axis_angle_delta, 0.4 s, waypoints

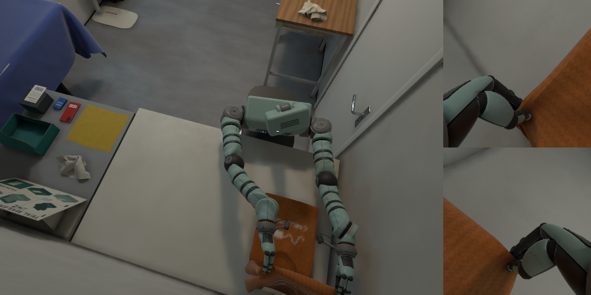R 860 -28 384, 89 4 -45, 45 -6 89, 1, tips 9 27 104, 18 39 105, 3 42 107. L 892 205 384, 89 -5 -45, -45 6 -89, 1, tips 17 -27 105, 18 -42 106, 3 -39 106. Base. Camera 872 -185 1315, -42 -6 -91, -15 99 1

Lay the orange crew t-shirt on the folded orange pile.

right position: 0.0 0.0 -0.5; gripper: 0.0; thumb: 1.0 4.1 -2.4; index: -0.5 -2.7 -1.9; middle: 0.2 -1.8 -1.2
left position: -0.1 0.1 -0.6; gripper: 0.0; thumb: 0.2 -4.3 -2.6; index: -0.5 3.1 -2.0; middle: 0.2 1.4 -1.0
base: 0.0 0.0 0.0
